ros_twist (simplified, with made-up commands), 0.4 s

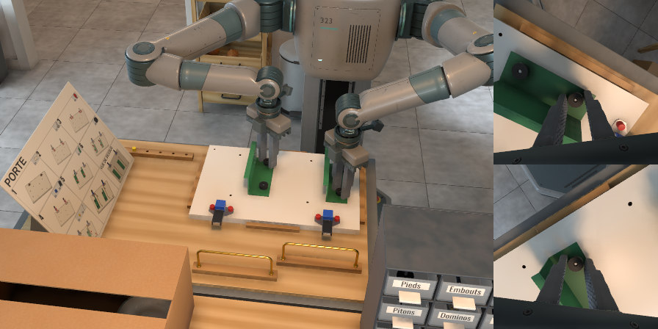R 427 -193 852, 0 0 -100, 64 77 0, 30. L 527 17 852, -1 0 -100, 80 60 0, 30. Base. Camera 1725 -68 1935, -76 -11 -65, -13 99 -1

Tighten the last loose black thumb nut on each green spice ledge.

right_twist: {linear: {x: 0.001, y: 0.000, z: 0.000}, angular: {x: -0.02, y: -0.01, z: 2.13}}
right_gripper: {position: 0.030}
left_twist: {linear: {x: -0.001, y: -0.001, z: 0.000}, angular: {x: 0.02, y: -0.02, z: 2.10}}
left_gripper: {position: 0.030}
cmd_vel: {linear: {x: 0.000, y: 0.000}, angular: {z: 0.000}}
